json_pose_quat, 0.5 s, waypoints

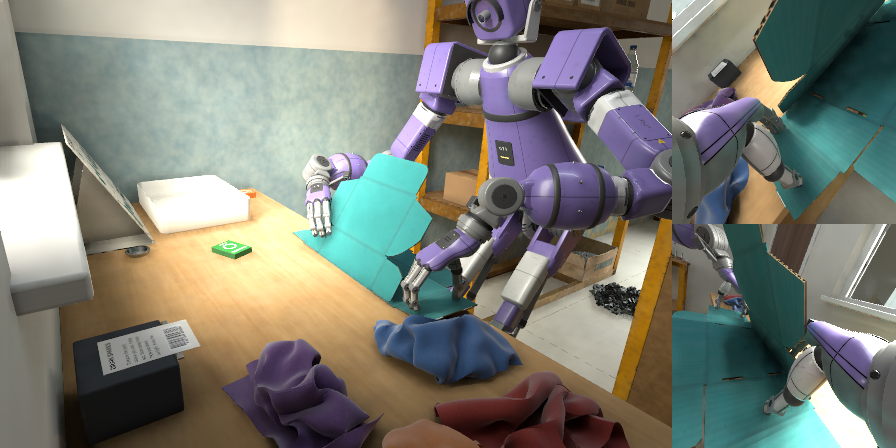R 510 -132 778, 6 49 -87, 60 68 42, 84, tips 16 -3 124, 21 97 125, 4 97 126, -13 97 122. L 494 228 762, -4 1 -100, -93 35 4, 75, tips 15 -2 125, 21 -91 126, 4 -94 125, -13 -91 122. Base. Camera 1041 740 1155, -50 -80 -33, -85 53 2
{"right": {"position": [0.510, -0.132, 0.778], "rotation": [0.055, -0.316, -0.914, -0.249], "gripper": 0.084, "thumb": [0.016, -0.003, 0.124], "index": [0.021, 0.097, 0.125], "middle": [0.004, 0.097, 0.126], "ring": [-0.013, 0.097, 0.122]}, "left": {"position": [0.494, 0.228, 0.762], "rotation": [0.013, 0.568, -0.823, -0.014], "gripper": 0.075, "thumb": [0.015, -0.002, 0.125], "index": [0.021, -0.091, 0.126], "middle": [0.004, -0.094, 0.125], "ring": [-0.013, -0.091, 0.122]}, "base": [0.000, 0.000, 0.000]}

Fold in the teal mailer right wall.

{"right": {"position": [0.509, -0.130, 0.766], "rotation": [0.053, -0.310, -0.914, -0.257], "gripper": 0.089, "thumb": [0.003, -0.008, 0.122], "index": [0.022, 0.095, 0.125], "ring": [-0.013, 0.098, 0.122]}, "left": {"position": [0.494, 0.228, 0.740], "rotation": [0.013, 0.568, -0.823, -0.018], "gripper": 0.074, "thumb": [0.015, 0.000, 0.124], "index": [0.021, -0.090, 0.125], "middle": [0.004, -0.090, 0.126], "ring": [-0.013, -0.090, 0.122]}}
